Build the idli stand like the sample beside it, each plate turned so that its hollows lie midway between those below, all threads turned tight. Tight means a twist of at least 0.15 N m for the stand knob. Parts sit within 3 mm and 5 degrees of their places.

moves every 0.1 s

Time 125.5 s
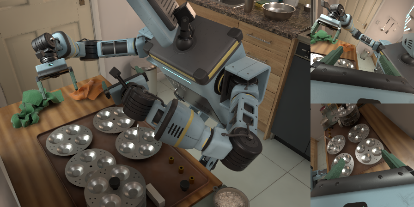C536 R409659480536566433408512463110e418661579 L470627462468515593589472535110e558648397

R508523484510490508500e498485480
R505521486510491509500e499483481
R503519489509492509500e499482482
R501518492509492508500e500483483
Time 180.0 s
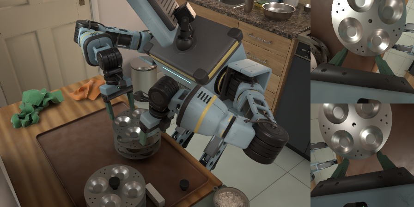C536 R468672467518596479424500435083e426624547 L497673436485597518575500566082e573638395

R503507498 L498507503
R503506498 L498506502
R503505498 L498504502
L498502502
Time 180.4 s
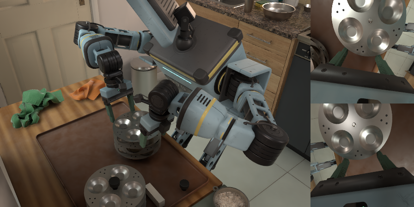C536 R468675467518596479424500435083e425626547 L497675436485597518575500566082e574640394

hold
L498500503
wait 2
R503501498 L498501502
R503502498 L498502502
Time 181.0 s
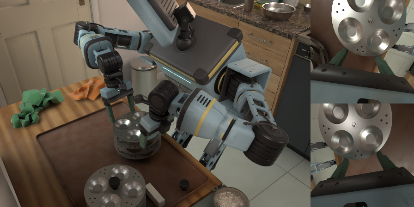C536 R468675467518596479424500435083e425626547 L497676436485597518575500566082e574640394

R503503498 L498503503
R503503498 L498503503
R503502498499499499500
hold
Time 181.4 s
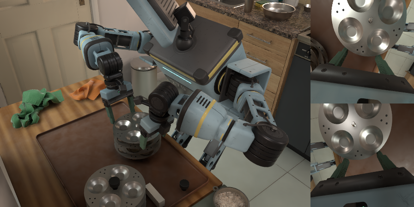C536 R468676467518596479424500435083e425626547 L497677436485597518575500566082e574641394

hold
hold
R501500500 L500500501500500501497
R499499502 L501498499
R497493505 L504492495
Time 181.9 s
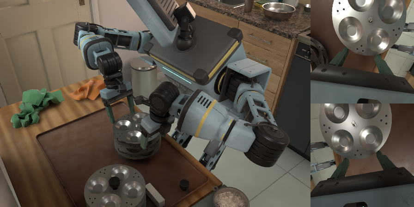C536 R468676467518596479425500434082e425627548 L497676436484597518575500566079e574641394

R493488508 L507486492501499500500
R491488509500505500500 L507489491501493500500
R489491509499511500500 L506495492501488499497
R488496509499515500500 L506500493501485498500
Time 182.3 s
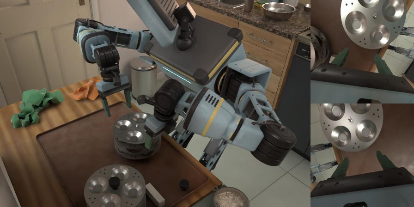C536 R464671471516596476418499443082e424625553 L500672432483597517566498575076e578640394

R488499509499517500500e498493517 L505503493501482498500
R488500508499517500500e499492517 L504504492501482498500
R488500509499517500500 L505504492501482498496
R488500509499518500500 L505504493501482498500e509496501
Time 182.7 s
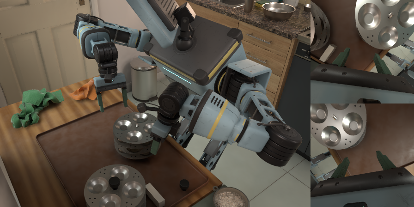C536 R459671475509595471406499467082e423622561 L502674429482597514542495590072e582640394

R487500509499518500500 L505503493501482498500e509495501
R487500510499517500500 L506503492501482498500e507499501
R488499510499517500500 L505504493501482498496
R488500509500518500500 L505504493501482498500
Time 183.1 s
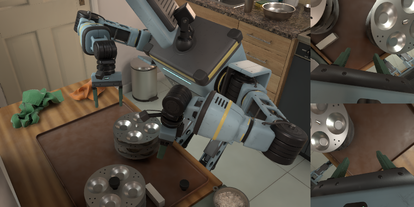C536 R453671480501595468400499494082e422621567 L505676425481598510515493599068e586639394

R488500509500518500500 L505504492501482498500
R488500509499517500500 L505504492501482498500
R487500510499517500500 L505504493501482498496
R487500510499518501500e501494511 L506504493501482498500
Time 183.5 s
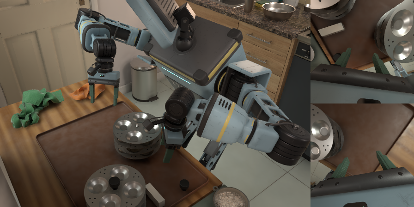C536 R447671484493594468402500521082e423620572 L507678422482598507487491599064e589640395

R488500510499518501500 L506504493501482498500
R488500510499517500500e499502508 L505504493501482498500
R488500510499516500500e497508507 L505504493501482498496
R490500508500513500500e498506504 L505503492501482498500
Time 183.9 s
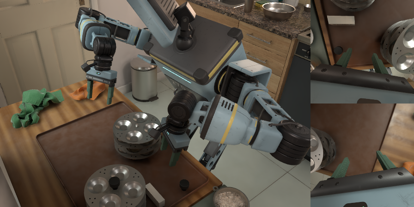C536 R442671488484594469411500545082e422620576 L509679419483599503460490591060e591640395

R494500505500509500500 L506504492501482498500
R497499502500505500500 L506504493501482498500
L505503493501483498496
L505504493501483498500
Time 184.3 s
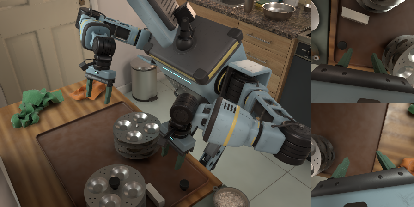C536 R441671489483594471414500551082e422621577 L511681416485599501439490579056e593640395

L506504493501482498500
L506504493501482498500
L506504493501482498496
L505504493501482498500
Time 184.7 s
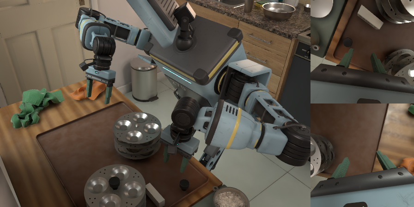C536 R441671489483594471414500551082e422621577 L514683412489599499417491555052e595641395

L505503493501482498500e504497501
L506503493501482498500
L506503493501482498496
L506504493501482498500
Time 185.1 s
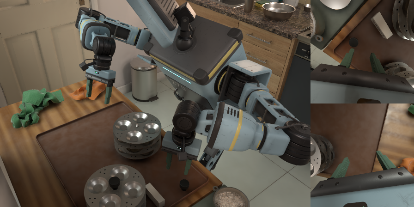C536 R441671489483594471414500551082e422621577 L517684410492600498406493533048e596641396

L505504493501482498500
L505504493501482498500
L506504493501482498495
L506504494501482498500
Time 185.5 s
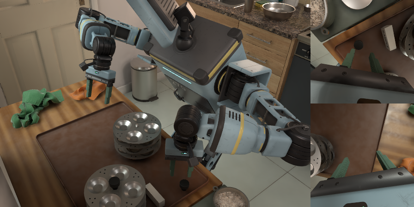C536 R441671489483594471414500551082e422621577 L519686406496600498400496502043e597642396

L506504494501482498500
L506504493502482498500
L505503494502483498500
L504502495501486498500
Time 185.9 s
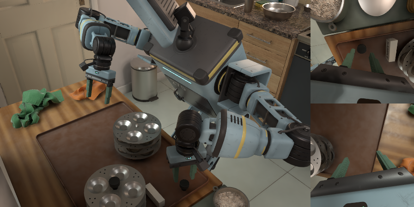C536 R441671489483594471414500551082e422621577 L521687404499600500402499478043e599643396

L503502496500491499500
L502501498500495500500
hold
hold
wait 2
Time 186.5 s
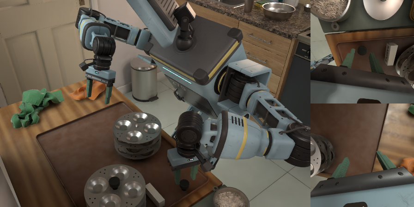C536 R441671489483594471414500551082e422621577 L522688403500600500405500469043e599643396

L499503501e499496501
L499506501500501500500e499498500
L499509501
R500500500 L499513501
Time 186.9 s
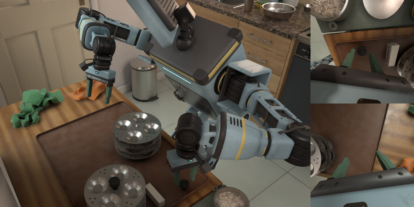C536 R441671489483594471414500551082e422621577 L522690403500600500405500470043e599643396

L500514501
L500513500
L500510499
L500507500
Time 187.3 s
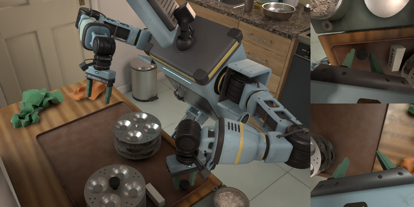C536 R441671489483594471414500551082e422621577 L522696403500600500405500470043e599645396

hold
hold
hold
L500500500500500500460
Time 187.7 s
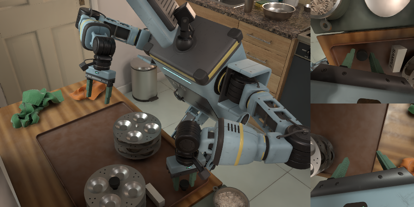C536 R441671489483594471414500551082e422621577 L522697403500600500405500470043e599645396

L500500500500500500460
L500500500500500500464
hold
L500495500
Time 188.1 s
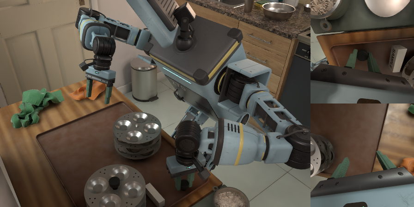C536 R441671489483594471414500551082e422621577 L522697403500600500405500470030e599645396

L500487500
L497477503
L493468508
L486465517501499500500
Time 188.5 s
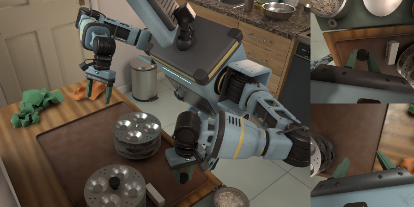C536 R441671489483594471414500551082e422621577 L521687405500600500405500470030e597642396

L478466527501498500500e471480498
L473467532500497500500e466477499
L472468534e462479501
L472471534500498500500e460479504
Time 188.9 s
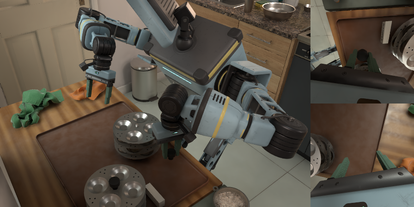C536 R441671489483594471414500551082e422621577 L510672418500600500406500467030e583633395

L471475535501497500500
L470481537501497500500
L468487538500498500500
L467493539500498500500
